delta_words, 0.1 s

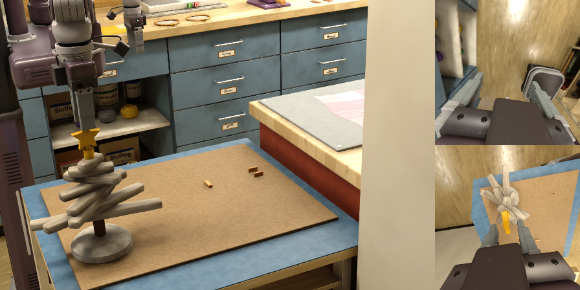R -281 435 1159, -1 100 0, -42 0 91, 40. L -341 607 2371, 0 100 0, 39 0 -92, 94. Base. Camera 737, -2 40 92, 100 5 0

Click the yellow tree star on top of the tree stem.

R left 5 up 25 away 21 open 11 L near 1 B500500500
